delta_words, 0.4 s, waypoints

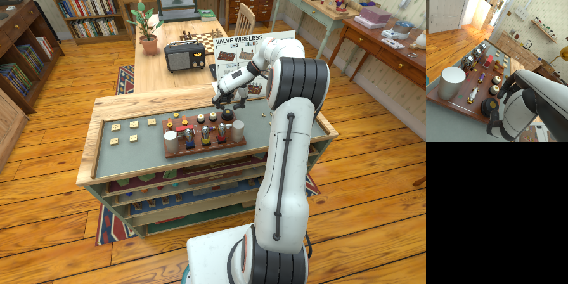R 71 601 684, -7 100 -1, -99 -7 -10, 20, tips 24 38 155, 24 95 156, 9 62 105, -14 57 94, -30 56 85. Base. Camera 673, 0 77 63, 100 0 0

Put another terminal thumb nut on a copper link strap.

R right 143 down 7 away 45 cw 19 tipright 1 close 1t500500500i500500501m500501500r500500500l500500500 B500500500
